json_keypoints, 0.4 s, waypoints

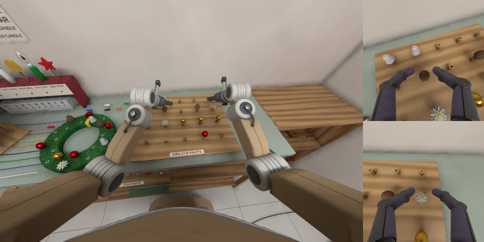R 623 -192 97, 69 5 -72, 7 -100 0, 36, tips 0 -26 146, 0 26 147. L 595 97 99, 68 -14 -72, -21 -98 0, 38, tips 0 28 146, 0 -27 147. Base. Head 0 50. Camera 101 -1 541, 64 0 -77, 0 -100 0
{"right": {"points": [540.8, -197.9, 184.1, 621.4, -164.3, 97.2, 625.5, -219.9, 97.4], "thumb": [0.0, -26.2, 146.3], "index": [0.0, 26.1, 146.7]}, "left": {"points": [513.1, 114.4, 185.0, 588.7, 68.6, 98.8, 600.9, 125.6, 98.9], "thumb": [0.0, 27.8, 145.9], "index": [0.0, -27.1, 146.6]}, "base": [0.0, 0.0, 0.000], "head": [-0.001, 0.874]}

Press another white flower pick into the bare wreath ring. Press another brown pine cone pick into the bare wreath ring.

{"right": {"points": [537.8, -194.3, 134.4, 619.3, -153.1, 49.1, 624.4, -222.3, 48.8], "thumb": [0.0, -32.7, 146.3], "index": [0.0, 33.1, 146.7]}, "left": {"points": [509.4, 113.7, 139.4, 586.2, 65.2, 54.8, 599.0, 127.6, 54.7], "thumb": [0.0, 30.8, 145.9], "index": [0.0, -30.1, 146.6]}, "base": [0.0, 0.3, 0.000]}
